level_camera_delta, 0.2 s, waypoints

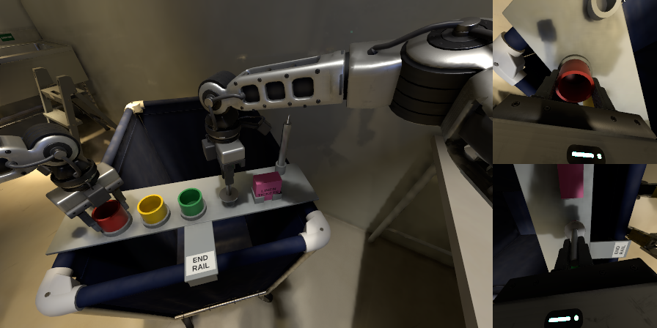R -46 345 336, -1 100 -1, 40 0 -92, 13. L -327 406 268, 1 100 0, 52 0 85, 59. Base. Head 0 42. Camera 485, 0 67 74, 100 0 0

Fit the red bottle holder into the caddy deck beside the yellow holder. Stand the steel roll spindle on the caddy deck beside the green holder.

R500510500500500500488 L500506500500500500490 B500500500
